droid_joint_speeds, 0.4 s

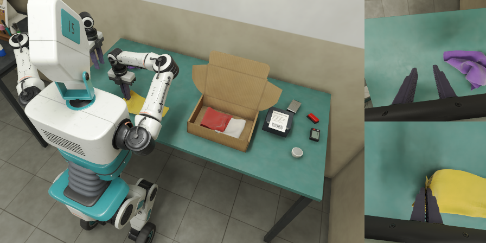R joints 109 -4 -107 84 -69 77 -99, 403 74 47, 0 -4 -100, 2 -100 4, 3. L joints 109 51 -99 90 102 -96 -47, 494 295 127, 0 0 -100, 100 7 0, 39. Torso joints 258. Base. Camera -360 -579 1018, 58 25 -77, 41 -91 1

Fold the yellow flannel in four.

[0.11, 0.10, 0.10, 0.04, 0.09, 0.12, -0.03, 1.00, 0.00, 0.00, 0.00, 0.00, 0.00, 0.00, 0.00, 0.70, 0.000, 0.000, 0.000, 0.000]
